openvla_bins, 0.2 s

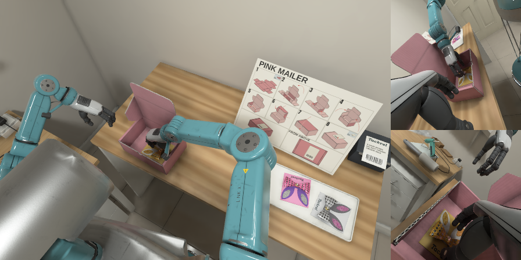R -142 72 962, 6 54 84, -85 -41 33, 49, tips 15 15 125, 21 79 126, 4 79 126. L -360 -26 917, 6 55 83, -100 1 6, 62, tips 15 -8 125, 21 -85 126, 4 -85 126. Base. Camera 873, -6 -55 -83

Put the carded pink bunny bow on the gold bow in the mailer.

134 118 97 128 128 128 133 128 128 128 128 128 128 128 128 128 128 128 128 128 128 128 166 128 128 128 128 128 128 128 128 128 128 128 128
